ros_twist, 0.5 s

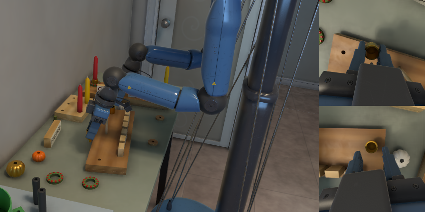R 428 -40 94, 31 12 -94, 37 -93 0, 41. L 434 242 98, 30 9 -95, 31 -95 1, 27. Base. Camera 61 1308 803, 12 -88 -46, -98 -19 11

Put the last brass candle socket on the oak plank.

right_twist: {linear: {x: 0.000, y: 0.000, z: 0.000}, angular: {x: 0.00, y: 0.00, z: 0.00}}
right_gripper: {position: 0.041}
left_twist: {linear: {x: -0.097, y: 0.097, z: -0.004}, angular: {x: 0.02, y: -0.02, z: 0.59}}
left_gripper: {position: 0.018}
cmd_vel: {linear: {x: 0.000, y: 0.000}, angular: {z: 0.000}}
